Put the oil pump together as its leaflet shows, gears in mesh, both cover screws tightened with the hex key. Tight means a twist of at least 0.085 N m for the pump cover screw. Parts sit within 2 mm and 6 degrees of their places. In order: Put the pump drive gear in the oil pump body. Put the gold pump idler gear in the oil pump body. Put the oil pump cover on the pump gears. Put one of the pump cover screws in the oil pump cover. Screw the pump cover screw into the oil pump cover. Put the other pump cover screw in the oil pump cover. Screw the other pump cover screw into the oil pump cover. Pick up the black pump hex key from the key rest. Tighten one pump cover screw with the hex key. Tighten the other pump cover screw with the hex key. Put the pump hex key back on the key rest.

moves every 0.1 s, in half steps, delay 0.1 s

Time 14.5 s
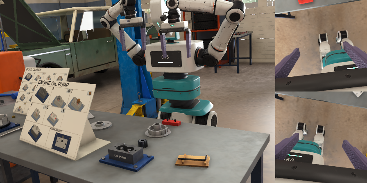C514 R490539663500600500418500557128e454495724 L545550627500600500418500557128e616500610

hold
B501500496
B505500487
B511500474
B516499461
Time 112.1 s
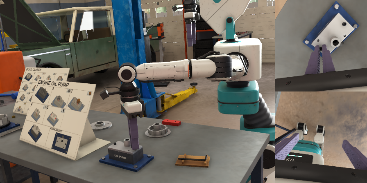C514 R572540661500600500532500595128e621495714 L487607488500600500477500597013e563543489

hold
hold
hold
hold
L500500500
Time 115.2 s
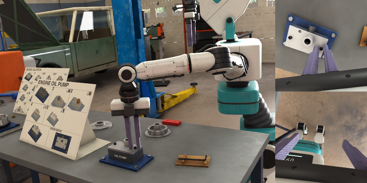C514 R572540661500600500532500595128e621495714 L487608488500600500600500501015e563537491

L500500500500392500500
L500498500500392500500e494488505
L500500500501392498500
L500500500501398498485
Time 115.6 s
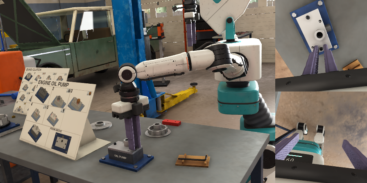C514 R572540661500600500532500595128e621495714 L487608488500600500559500581015e562534492

L501500498500438500500
L502500501500480500500
hold
L500500500500500500500
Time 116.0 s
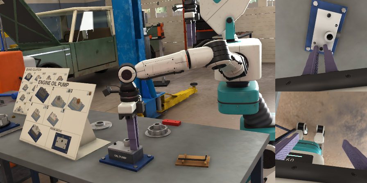C514 R572540661500600500532500595128e621495714 L487608488500600500525500597015e562533493

hold
hold
hold
L500500500500546500500
L500500500500592500500e502518492
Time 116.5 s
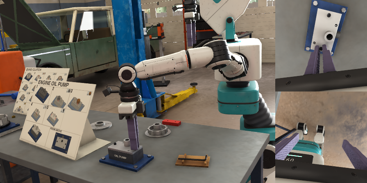C514 R572540661500600500532500595128e621495714 L487608488500600500529500596009e562533493

L500500500500606500500
L500500500500608500500
L500500500500608500500
L500500500500608500500
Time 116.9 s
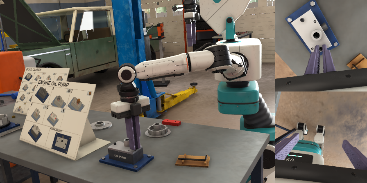C514 R572540661500600500532500595128e621495714 L487608488500600500590500544009e562536491

L500500500500608500500
L500500500500608500500
L500500500500608500500e502516494
L500500500500610500500
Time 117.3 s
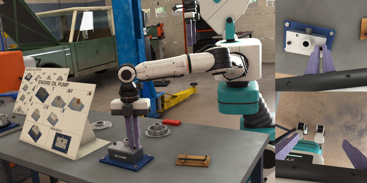C514 R572540661500600500532500595128e621495714 L487608488500600500593500464009e562538491

L500500500502610501500
L500500500500608500500
L500500500500608500500
L500500500500608500500
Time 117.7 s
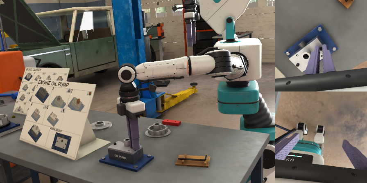C514 R572540661500600500532500595128e621494714 L487608488500600500536500407009e562540490

L500500500500608500500
L500500500500608500500
L500500500500608500500e499512498
L500500500500608500500
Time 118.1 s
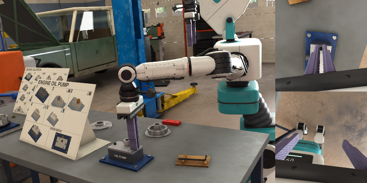C514 R572540661500600500532500595128e621494714 L487608488500600500455500411009e563541490

L500500500500608500500
L500500500500608500500
L500500500500608500500
L500500500500608500500
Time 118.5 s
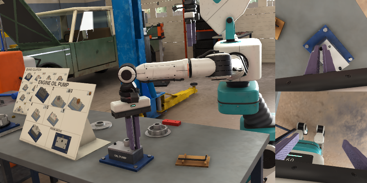C514 R572540661500600500532500595128e621495714 L487608488500600500404500473009e563542489

L500500500500608500500
L500500500500608500500
L500500500500608500500e496508499
L500500500500608500500
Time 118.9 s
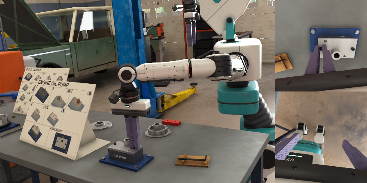C514 R572540661500600500532500595128e621495714 L487608488500600500421500561009e563543489

L500500500500608500500
L500500500500602500510
L500500500500564500506
hold
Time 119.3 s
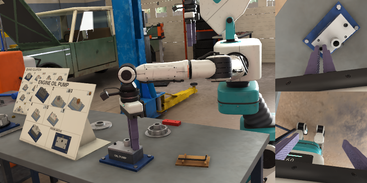C514 R572540661500600500532500595128e621495714 L487608488500600500475500597009e563544489

hold
hold
hold
hold
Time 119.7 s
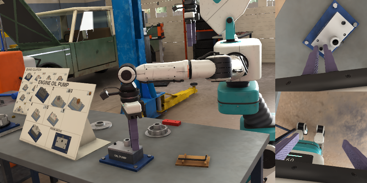C514 R572540661500600500532500595128e621495714 L487608488500600500478500598015e563544489

hold
L500478500500492500500
L500454500500480500521
L498444499500450500500
L500444500500420500500
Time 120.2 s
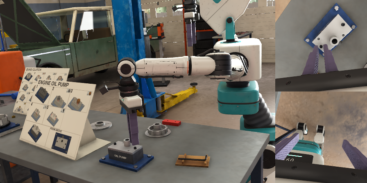C514 R572540661500600500532500595128e621495714 L487602488500600500466500594015e562542490

L500444500500408500500e495476509
L500442500500408500500e495474511
L501444498501408498500e496468515
L500442500500406500500e493466517
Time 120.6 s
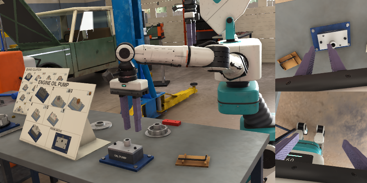C514 R572540661500600500532500595128e621495714 L487589488500600500414500551036e562536492

L502444499500406500500e496468515
L505444497500408500500e496468515
L506444493500408500500e495468517
L510450488500408500500e498474514
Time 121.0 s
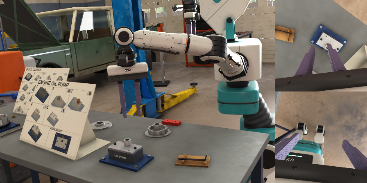C514 R572540661500600500532500595128e621495714 L488576487500600500402500482036e561528495

L519476476500406500500
L529504465500406500500
L530526461500408500500
L526536462500408500500
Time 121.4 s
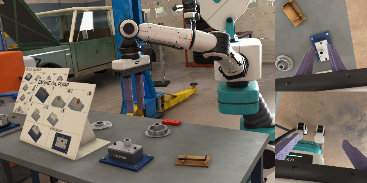C514 R572540661500600500532500595128e621495714 L493573481500600500438500422036e563526495

L523540465500408500500
L524540467501406498500
L525542470501406498500e526528481
L525542472500408500500e528522481
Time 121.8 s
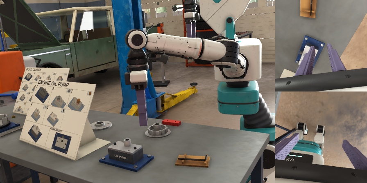C514 R572540661500600500532500595128e621495714 L498581473500600500505500400036e568532490

L526544476500408500500e531508486
L529544479500406500500
L532544482498406499500
L532546489501408498500
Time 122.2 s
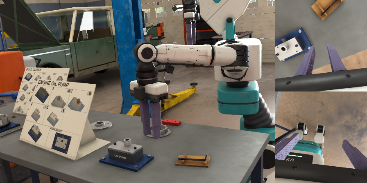C514 R572540661500600500532500595128e621495714 L504591468499600500569501428036e575536486

L535546494501408498500
L538544497501406498500
L541540502500406500500
L544534505500408500500
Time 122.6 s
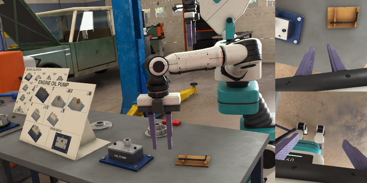C514 R572540661500600500532500595128e621495714 L512601467500600500600500491036e584533485

L549528510500408500500
L552522513501406498500
L554512516501406498500
L553508517500408500500
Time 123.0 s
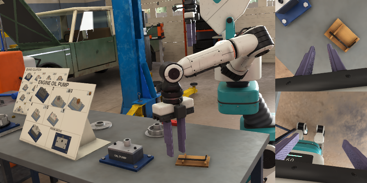C514 R572540661500600500532500595128e621495714 L523607469500600500581500558036e593525487

L556504522500412500500
L560504524502422499500e543464525
L556510522502454499500e546486513
L545516517e540496507
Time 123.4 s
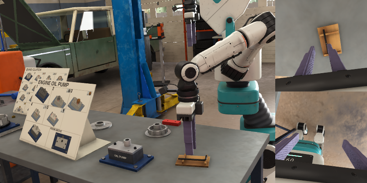C514 R572540661500600500532500595128e621495714 L536609474500600500533500595036e602515493

L526512510500498500500e522500504
hold
hold
hold
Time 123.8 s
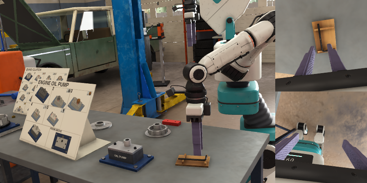C514 R572540661500600500532500595128e621495714 L540611476500600500530500595036e608515494

hold
hold
L500512500500500500484
L502526501
L502536501
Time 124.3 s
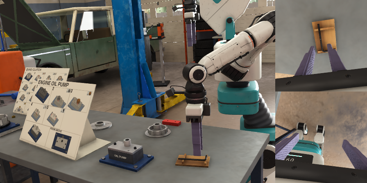C514 R572540661500600500532500595128e621495714 L540612476500600500530500595036e607515493

L500538500500502500500
L499532502
L500520500
hold
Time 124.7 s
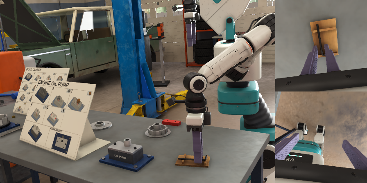C514 R572540661500600500532500595128e621495714 L540619476500600500531500595020e605517492

L500502500
L500500500500500500480
hold
hold
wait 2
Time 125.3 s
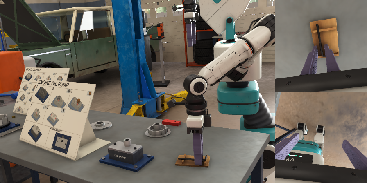C514 R572540661500600500532500595128e621495714 L541620476500600500531500595020e605517492

hold
hold
hold
L493476502
L484450506
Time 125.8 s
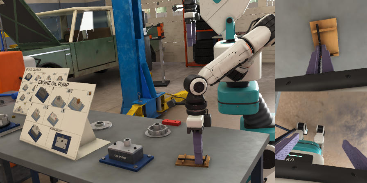C514 R572540661500600500532500595128e621495714 L540620476500600500531500595005e605517492

L463424512e492488506
L442410521e476490503
L424414526e454492501
L410430530500502500500e434498498
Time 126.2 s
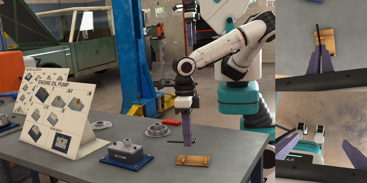C514 R572540661500600500532500595128e621495714 L531602479500600500531500595005e603514493

L397462531493508502500e421504498
L388490528483516508500e416508503
L383506524473526513500
L380508519465534519500
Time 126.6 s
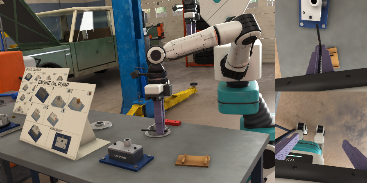C514 R572540661500600500532500595128e621494714 L508595486497600491539509591005e586515494

L377510514464538523500
L374508511466538525500
L374510511467538528500
L382514514471536529500
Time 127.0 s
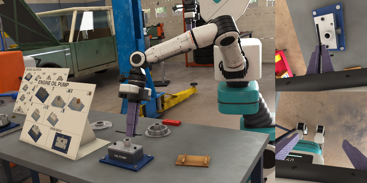C514 R572540661500600500532500595128e621495714 L481597489476592469558539571005e570514499

L422528511484524520500
L465540506
L489530501499504502500
L496512499
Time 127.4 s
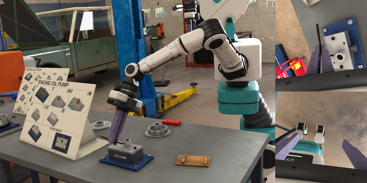C514 R572540661500600500532500595128e621495714 L467603491462585464562553558005e561516502

L500502500
hold
L502500501
L505500506
L507498510
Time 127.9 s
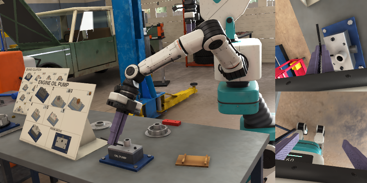C514 R572540661500600500532500595128e621495714 L467604491461585464562553558005e561517502

L510494509506500493500
L510490507513500485500
L508490507518500482500
L508494509518498482500
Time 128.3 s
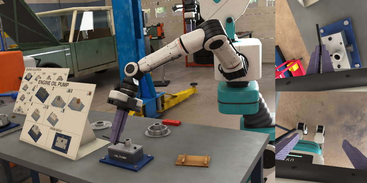C514 R572540661500600500532500595128e621495714 L469603493466588468565547560005e561517502

L508494509515498484500
L508492509515500484500
L510494509515500484500
L512494510516500482500
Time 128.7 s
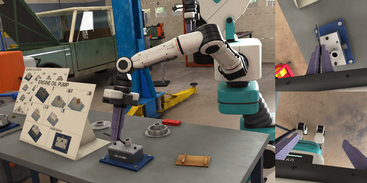C514 R572540661500600500532500595128e621495714 L470601494478595480570530565005e558521501

L514496510518500482500
L513498512518500482500
L512498510515500484500
L508498509515500485500
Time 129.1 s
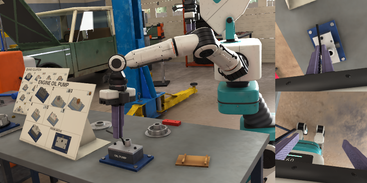C514 R572540661500600500532500595128e621495714 L473600497493600494573509568004e552524504

L505498506509500490500
hold
L497500497
L493500494
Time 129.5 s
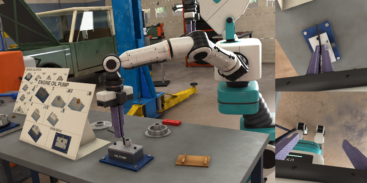C514 R572540661500600500532500595128e621495714 L474600498499600499573501568004e549525506

hold
hold
hold
L498480501500494500500
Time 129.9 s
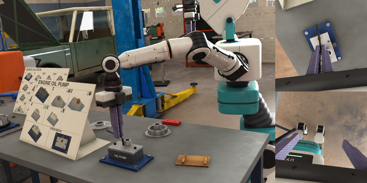C514 R572540661500600500532500595128e621495714 L473600497499600499573501568004e548526506

L490466505498486499500
L469472520494466498500
L451492532492452498500
L458514530494466498500
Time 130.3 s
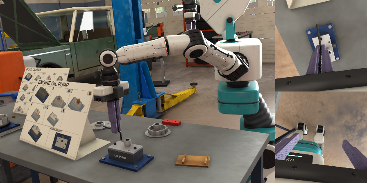C514 R572540661500600500532500595128e621495714 L470595499500600497563502577004e545524511

L476526518498488499500
L490520507
L496510501
L500504500
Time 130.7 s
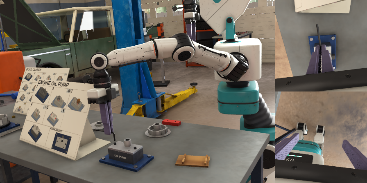C514 R572540661500600500532500595128e621495714 L464598504501600494551504586004e537527519

hold
hold
hold
L500502500
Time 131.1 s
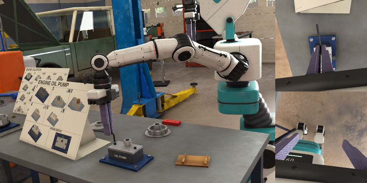C514 R572540661500600500532500595128e621495714 L464599504501600495551504586004e537527519

L501502498
L501504498
L501506498
L500508500
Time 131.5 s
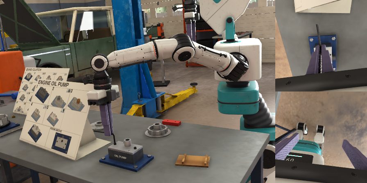C514 R572540661500600500532500595128e621495714 L464600503501600495551504586004e537527518

L500510500
L500508500
hold
hold
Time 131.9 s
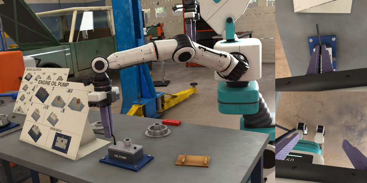C514 R572540661500600500532500595128e621495714 L464601504501600495551504586004e537528518

L503502503500524500500
L507502506500546500500
L507502506500554500500
L507502506500554500500
